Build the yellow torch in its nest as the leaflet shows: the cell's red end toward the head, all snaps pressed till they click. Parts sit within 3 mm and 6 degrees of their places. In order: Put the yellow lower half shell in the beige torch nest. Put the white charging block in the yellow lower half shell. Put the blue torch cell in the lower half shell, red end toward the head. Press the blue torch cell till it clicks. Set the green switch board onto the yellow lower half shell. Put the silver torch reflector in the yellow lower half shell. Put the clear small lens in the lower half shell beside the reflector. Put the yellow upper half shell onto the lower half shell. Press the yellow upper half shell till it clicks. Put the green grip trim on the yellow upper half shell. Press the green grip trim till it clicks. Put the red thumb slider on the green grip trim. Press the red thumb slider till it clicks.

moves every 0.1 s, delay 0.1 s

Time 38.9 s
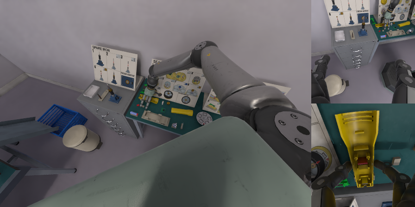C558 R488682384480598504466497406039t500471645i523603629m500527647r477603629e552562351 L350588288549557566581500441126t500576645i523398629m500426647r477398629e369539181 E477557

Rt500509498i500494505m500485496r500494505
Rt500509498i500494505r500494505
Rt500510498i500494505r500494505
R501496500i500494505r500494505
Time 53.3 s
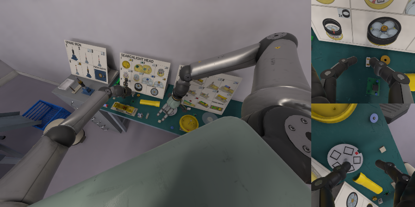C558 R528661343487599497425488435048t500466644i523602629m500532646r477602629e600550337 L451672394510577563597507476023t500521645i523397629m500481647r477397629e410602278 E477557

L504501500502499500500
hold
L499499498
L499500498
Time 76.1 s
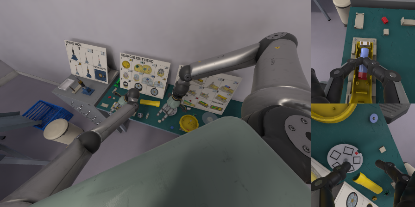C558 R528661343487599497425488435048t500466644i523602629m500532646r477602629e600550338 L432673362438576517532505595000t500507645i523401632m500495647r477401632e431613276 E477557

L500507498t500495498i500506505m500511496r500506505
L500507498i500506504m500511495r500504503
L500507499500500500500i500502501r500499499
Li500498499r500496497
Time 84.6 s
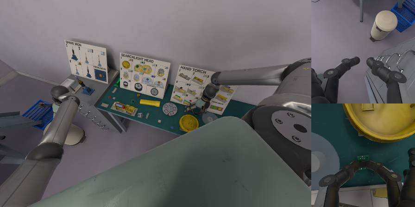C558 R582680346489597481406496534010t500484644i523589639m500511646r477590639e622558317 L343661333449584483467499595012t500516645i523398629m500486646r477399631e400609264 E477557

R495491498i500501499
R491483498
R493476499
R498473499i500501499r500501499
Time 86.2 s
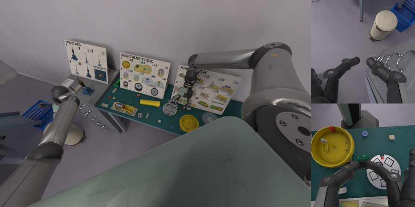C558 R544659348478583448406496533010t500484644i523590639m500511646r477590639e600557338 L343661333449584483467499595012t500516645i523398629m500486646r477399631e400609263 E477557

R447501503495500502500e454508520
R448501503496500502500
R449502503
R448503503
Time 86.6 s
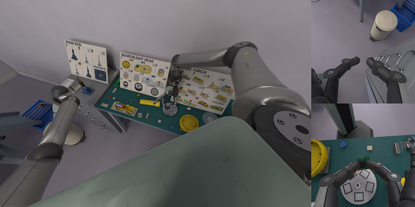C558 R521659350476577440406496534010t500484644i523591638m500511646r477591638e581561346 L343661333449584483467499595012t500516645i523398629m500486646r477399631e401609263 E477557

R448504504502500500500
R448505504503500499500
R449506503505500498500
R448506503507500498500
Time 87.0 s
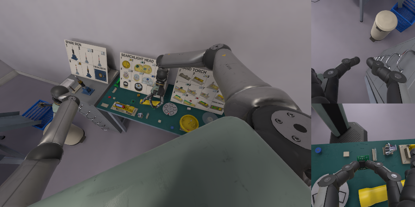C558 R498661352476577441406496533010t500484644i523591638m500511646r477591638e562565349 L343661333449584483467499595012t500516645i523398629m500486646r477399631e401609263 E477557

R448506504509501498500
R449506504510501498500i500499501m500494498r500499501
R449507504511500497500t500504499i500497502m500493497r500498502e449499491
R450508503513500496500i500496502r500496502e447498489
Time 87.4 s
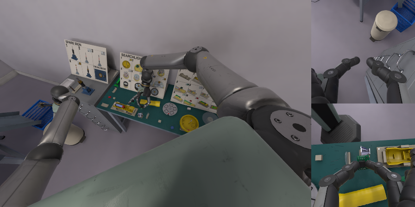C558 R476665355479584451406496533010t500484644i523591638m500511646r477591638e543567348 L343661333449584483467499595012t500516645i523398629m500486646r477399631e401609263 E477557

R451509503515501496500t500505499i500496502m500492497r500497502e449500486
R454510502515501496500t500506498i500495503m500491496r500498501
R462509502514501496500i500493504r500495503
R473507501513501496500i500493504
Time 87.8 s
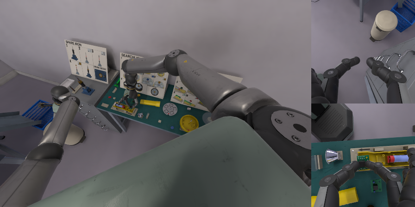C558 R454669357485594468406496533009t500484645i523587641m500511646r477588640e522567342 L343661333449584483467499595012t500516645i523398629m500486646r477399631e401609263 E477557

R487504500
R497501500503500500500t500505498i500497501m500492497r500497501
Rt500503499i500501499m500495498r500500499
Ri500506497m500496498r500503498
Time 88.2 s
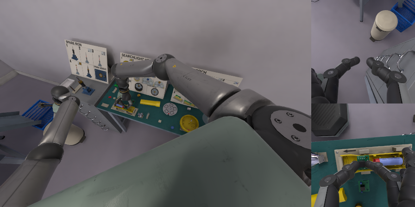C558 R447672358488597479406496533009t500484645i523580644m500510646r477583643e513568338 L343662333449584483467499595012t500516645i523398629m500486646r477399631e402609263 E477557

R502499498501500500500t500502499i500508496r500506497
Ri500507496r500506497
R501499500
R500499502499501501500i500504498r500503498
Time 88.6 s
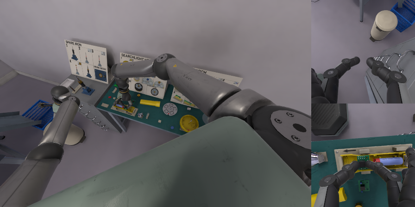C558 R447672358488597480406496533010t500484645i523586641m500511646r477587640e513568338 L343661333449584483467499595012t500516645i523398629m500486646r477399631e401609263 E477557

R500500502
R500500502499501501500
R500501502
R501502502500501501500i500501499
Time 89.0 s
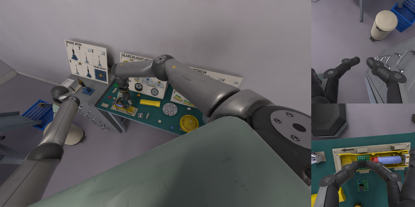C558 R446672359487597479406495534010t500484645i523591639m500511646r477590639e512568337 L343661333449584483467499595012t500516645i523398629m500486646r477399631e401609263 E477557

R501503500
R502503499
R502503499
R502503499
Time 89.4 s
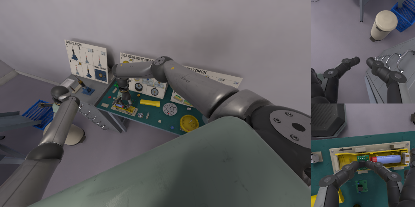C558 R445674360486597479407494535010t500484645i523591638m500511646r477590639e511570336 L343661333449584483467499595012t500516645i523398629m500486646r477399631e401609263 E477557

R502502498
hold
R502499499
hold
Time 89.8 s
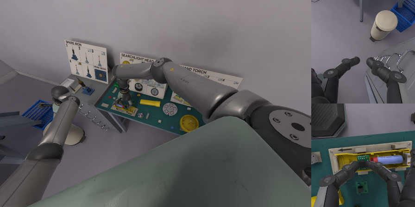C558 R445675360486597479407494535010t500484645i523592638m500511646r477590639e511570336 L343661333449584483467499595012t500516645i523398629m500486646r477399631e401609263 E477557

hold
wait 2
R504499498
hold
hold
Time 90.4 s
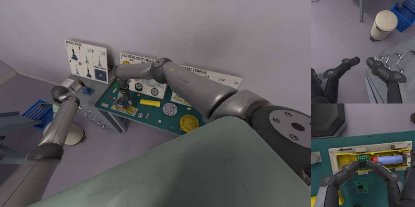C558 R446675360486597479407494535010t500484645i523592638m500511646r477590639e511570336 L343661333449584483467499595012t500516645i523398629m500486646r477399631e401609263 E477557

hold
R502496499
R502495499
R503494499
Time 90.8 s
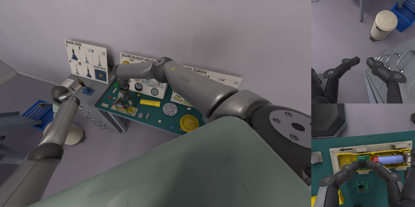C558 R446674360486597479407494535010t500484645i523592638m500511646r477590639e512570337 L343661333449584483467499595012t500516645i523398629m500486646r477399631e401609263 E477557

R503495498
hold
hold
hold
R501499499499500500500
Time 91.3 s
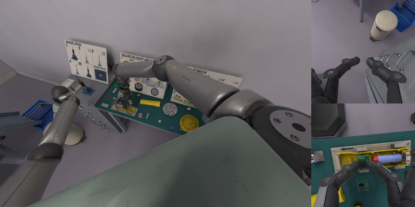C558 R446673360486597479407494535010t500484645i523592638m500511646r477590639e512569337 L343661333449584483467499595012t500516645i523398629m500486646r477399631e401609263 E477557

R501500499498499501500
R501501499
R502503499
R502503499
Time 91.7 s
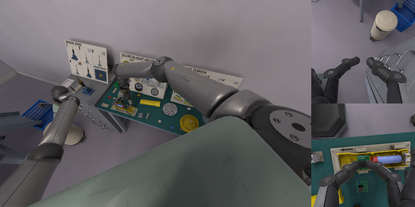C558 R446673360486596477406494535010t500484645i523592638m500511646r477590639e511570337 L343661333449584483467499595012t500516645i523398629m500486646r477399631e401609263 E477557

R502503499
R502502499
hold
R502499498
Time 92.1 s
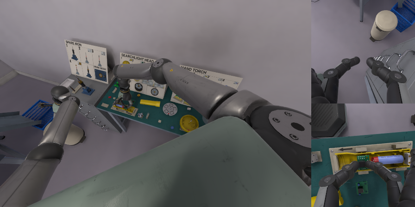C558 R446675360486596477406494535010t500484645i523592638m500511646r477590639e510571336 L343661333449584483467499595012t500516645i523398629m500486646r477399631e401609263 E477557

hold
hold
Rt500502500m500498500
Rt500501500m500499500
Rt500499500m500501500
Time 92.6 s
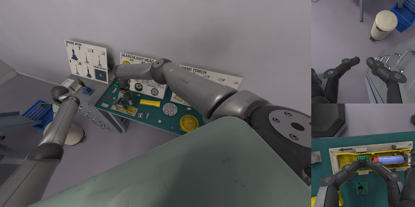C558 R446675360486596477406494535010t500484645i523592638m500511646r477590639e510571336 L343661333449584483467499595012t500516645i523398629m500486646r477399631e401609263 E477557

hold
Rt500498500m500501500
Rt500498500m500501500
Rt500498500m500502500
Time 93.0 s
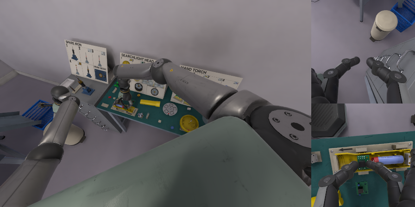C558 R446675360486596477406494535013t500482645i523592638m500513646r477590639e510571336 L343661333449584483467499595012t500516645i523398629m500486646r477399631e401609263 E477557

Ri500504497m500504500r500505497
Ri500507495m500504500r500508494
Ri500508494r500509493
R502497498i500507495m500502500r500507494
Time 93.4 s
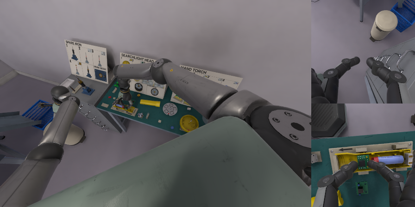C558 R446675360486596477406494535018t500481645i523596634m500516646r477596635e510571336 L343661333449584483467499595012t500516645i523398629m500486646r477399631e401609263 E477557

R502493498r500505496
R502489499i500502498
R503485499i500502498
R503487499r500501499
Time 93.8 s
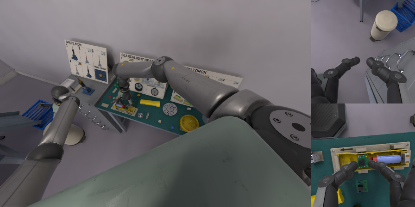C558 R446672360486596477406494534019t500481645i523600632m500517646r477602630e511570337 L343661333449584483467499595012t500516645i523398629m500486646r477399631e401609263 E477557

R502493499
hold
Ri500503497
hold
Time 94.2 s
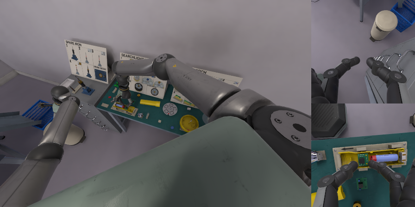C558 R446670360486596477406494535019t500481645i523600631m500517646r477603629e513568338 L343661333449584483467499595012t500516645i523398629m500486646r477399631e401609263 E477557

R504498502497502501500t500496500m500504500
R508496508491507503500t500493500m500508500
R512495512488512505500t500490500m500510500
R514495511489514506500t500488500m500511500
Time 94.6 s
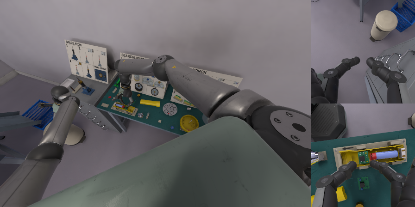C558 R447669363481594471409495541028t500476645i523600631m500522646r477603629e512569338 L343661333449584483467499595012t500516645i523398629m500486646r477399631e401609263 E477557

R516496508490515505500t500490500m500509500
R518496505491516505500m500506500
R518496500492516506500
R518496497493517506500e554512514
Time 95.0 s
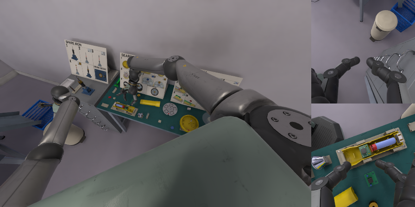C558 R453668366466587464422495562048t500466645i523600631m500532646r477603629e523572342 L343661333449584483467499595012t500516645i523398629m500486646r477399631e401609263 E477557

R517496495493517505500
R517497493494517506500
R515497491495517506500
R515498489496518505500
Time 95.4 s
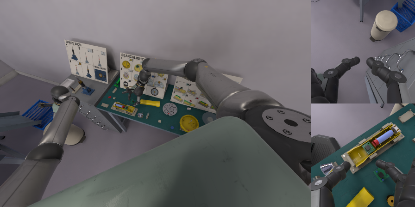C558 R460667364450580467440496580050t500465645i523600631m500533646r477603629e548578346 L343661333449584483467499595012t500516645i523398629m500486646r477399631e401609263 E477557

R513498488497518505500
R513499487497518504500
R512500487497518504500
R512500487498518504500
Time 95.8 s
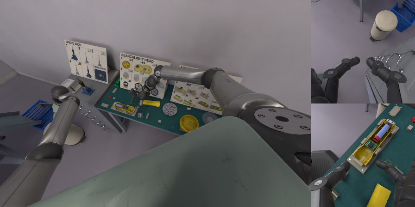C558 R465666360438576479465498593050t500465645i523600631m500533646r477603629e569586342 L343661333449584483467499595012t500516645i523398629m500486646r477399631e401609263 E477557

R512500486498519503500
R511500485499519502500e530508485
R511501484499519501500
R510501484499519500500
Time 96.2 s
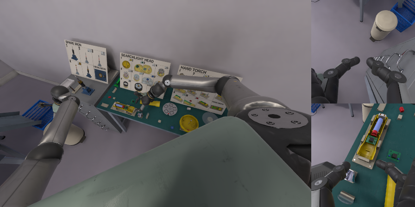C558 R470666354432573496492499600050t500465645i523600631m500533646r477603629e585591334 L343661333449584483467499594012t500516645i523398629m500486646r477399631e401609263 E477557

R511502483499519499500
R511502483499518498500
R511504484499517496500
R511506485498517493500
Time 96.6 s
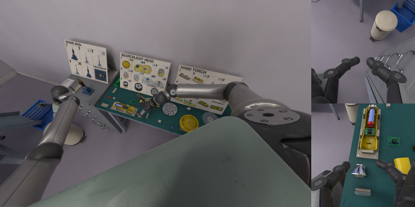C558 R475667348435575513520500598050t500465645i523600631m500533646r477603629e593594328 L343661333449584483467499594012t500516645i523398629m500486646r477399631e401609264 E477557

R508506488498513494500
R503503494499506497500
hold
hold
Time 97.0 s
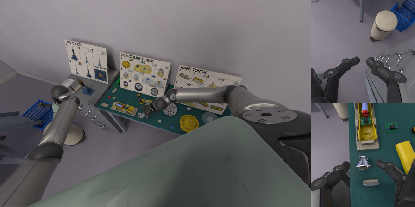C558 R477669344443580521535501594050t500465645i523600631m500533646r477603629e594597326 L343661333449584483467499594012t500516645i523398629m500486646r477399631e401609264 E477557

hold
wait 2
R499500499
hold
hold
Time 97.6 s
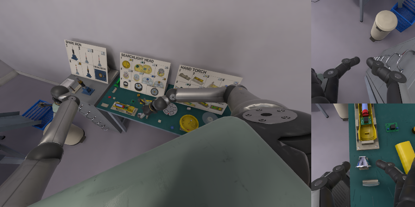C558 R477670344443580520535501594050t500465645i523600631m500533646r477603629e593597326 L343661333449584483467499595012t500516645i523398629m500486646r477399631e401609264 E477557

R500499499
hold
R500504499500500499500
R501513498500499498500
R501518497500499498500
R501517498e495504500
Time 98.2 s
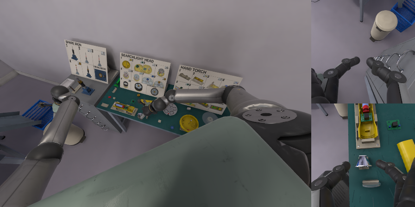C558 R477673344445581520534500594050t500465645i523600631m500533646r477603629e592598326 L343661333449584483467499595012t500516645i523398629m500486646r477399631e401609264 E477557

R500514499
R500510500
R500507499
hold
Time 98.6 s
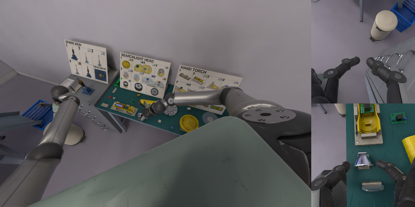C558 R477679344445581520534500594050t500465645i523600631m500533646r477603629e591600326 L343661333449584483467499595012t500516645i523398629m500486646r477399631e401609263 E477557

hold
hold
R501499499
R502499499499500500500
hold
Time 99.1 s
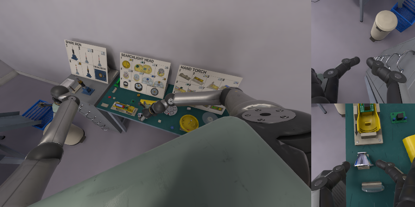C558 R478680344445581520534500594050t500465645i523600631m500533646r477603629e591600325 L343661333449584483467499595012t500516645i523398629m500486646r477399631e401609263 E477557

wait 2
Rt500503500i500502498m500497500
Rt500505500m500495500
hold
Rt500505500i500503497m500495500
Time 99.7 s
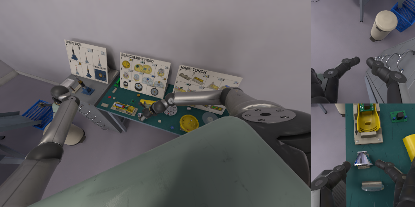C558 R478680344445581519534501594046t500467645i523600632m500531646r477603629e591600325 L343661333449584483467499595012t500516645i523398629m500486646r477399631e401609264 E477557

Rt500501500m500499500
Rt500504499i500502498m500494499r500497503
Rt500505499i500498501m500493499r500494505
Ri500497503m500492499r500494505
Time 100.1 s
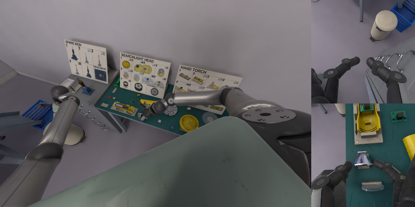C558 R478680344445581519534501594040t500470645i523599632m500528646r477603629e591600325 L343661333449584483467499595012t500516645i523398629m500486646r477399631e401609264 E477557

R500498499t500505499i500497503r500494505
R500495499t500505499i500498501m500493498r500494505
R501490499r500494505
R501485500i500499500r500496503
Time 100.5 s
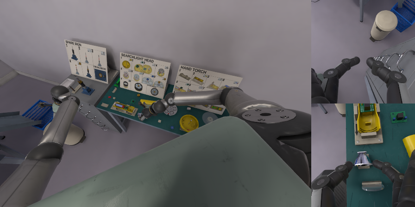C558 R478679344445581519534501594038t500471645i523593637m500527647r477596635e591600326 L343661333449584483467499595012t500516645i523398629m500486646r477399631e401609263 E477557

R501486500r500499501
hold
hold
hold
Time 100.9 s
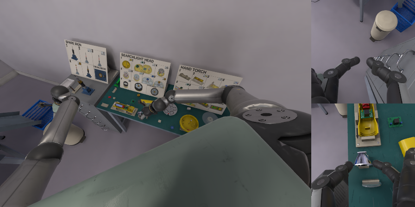C558 R478674344445581519534501594038t500471645i523588641m500526646r477592638e592598326 L343661333449584483467499595012t500516645i523398629m500486646r477399631e401609264 E477557

R490492504501500501500
R479484511
R468484518501499502500
R462488521501499502500e466501514
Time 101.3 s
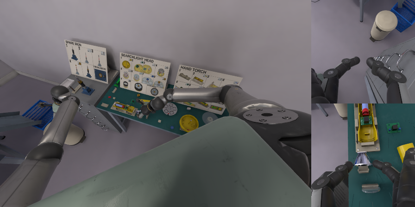C558 R473671347444580520534500594038t500471645i523588641m500526646r477592638e588598328 L343661333449584483467499595012t500516645i523398629m500486646r477399631e400609264 E477557

R465495519501499502500
R475500514
R487502506500500501500
hold
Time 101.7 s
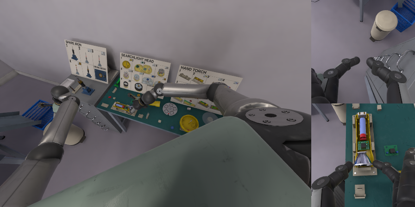C558 R459669355442579520532500595038t500471645i523588641m500526646r477592638e576600332 L343661333449584483467499595012t500516645i523398629m500486646r477399631e401609263 E477557

hold
hold
hold
hold
